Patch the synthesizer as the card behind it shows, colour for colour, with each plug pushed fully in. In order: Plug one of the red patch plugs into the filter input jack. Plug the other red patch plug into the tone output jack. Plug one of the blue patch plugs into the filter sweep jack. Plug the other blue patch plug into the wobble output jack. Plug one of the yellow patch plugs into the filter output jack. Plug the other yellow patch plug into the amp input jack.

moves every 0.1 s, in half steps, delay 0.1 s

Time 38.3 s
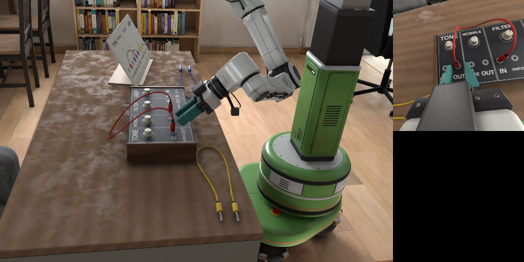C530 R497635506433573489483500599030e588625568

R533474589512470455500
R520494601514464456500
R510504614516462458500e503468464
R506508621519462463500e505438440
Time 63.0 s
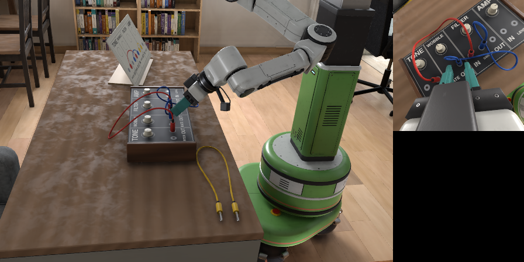C530 R496635518446581522538501593030e600583546

R554472447481524458500e469398450
R545492441479530460500e456414451
R540506436478532463500e449436456
R539510432478534465500e452450465
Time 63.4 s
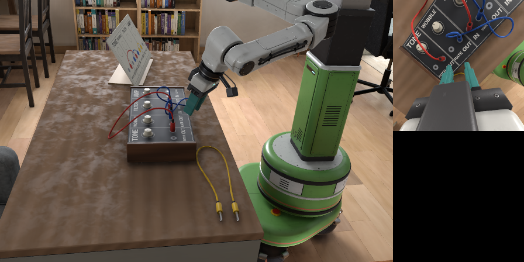C530 R506632505475596516556500583030e592565537

R540510426474534467500e455452469
R541508422471534468500e462456477
R543506420469534470500e465460481
R541504418469534472500
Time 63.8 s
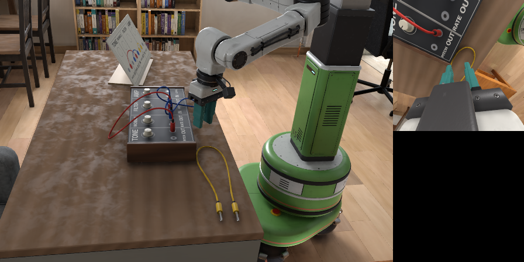C530 R515634488500600499575500566030e583556531

R540504414466534475500
R540504412465534477500
R540506414463534479500e494482499
R538510413461534481500e496486499
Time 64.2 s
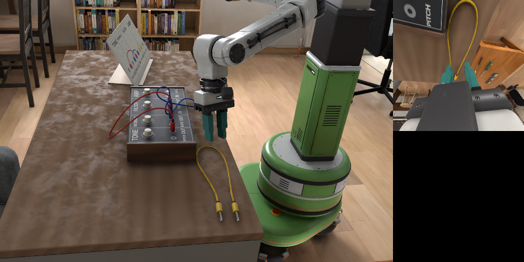C530 R523635470514595473589500545030e580552530

R535514411460534485500e504496503
R532520412459534489500
R530532414459534491500
R525538419461534493500
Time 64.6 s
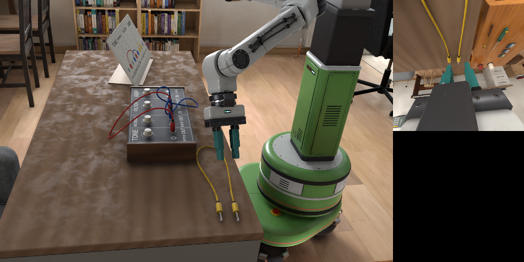C530 R530639451512582443598500521030e581554530

R518540434466528496500
R513534453476520498500
R506522477486512499500
hold
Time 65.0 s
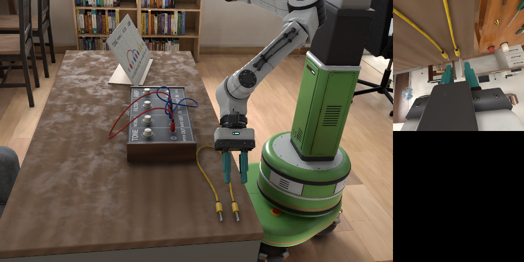C530 R533646440504570429600499505030e582561531

hold
hold
R499510494
R500522488500498500500
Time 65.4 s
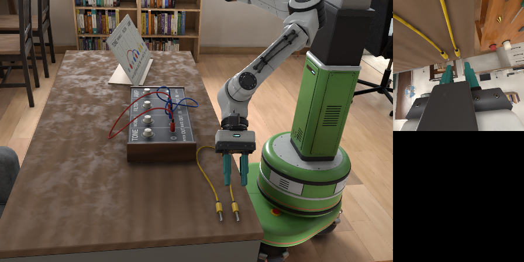C530 R533647439504569428600500505030e582562531

R501534484
R502540480500498500500
R503540482
R501534486
